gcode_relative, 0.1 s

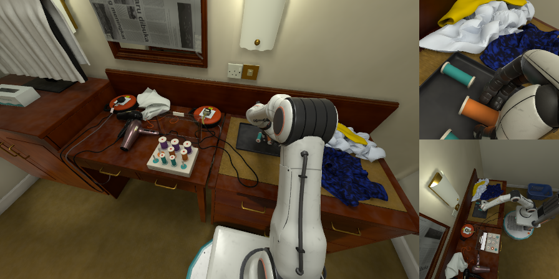R 733 -46 28, 25 1 -97, 6 -100 1, 36, tips 21 38 176, 34 95 178, 9 95 177, -14 57 94, -31 55 85. Base. Head 13 48. Camera 19 174 748, 65 15 -74, 22 -98 0

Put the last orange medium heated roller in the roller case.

G91 G1 X0.0 Y0.0 Z0.0 A0.0 B0.0 C0.0 S29.9
M100 (thumb) 0.8 4.6 0.0
M100 (index) 0.0 -5.6 0.0
M100 (middle) 0.0 -4.3 0.8
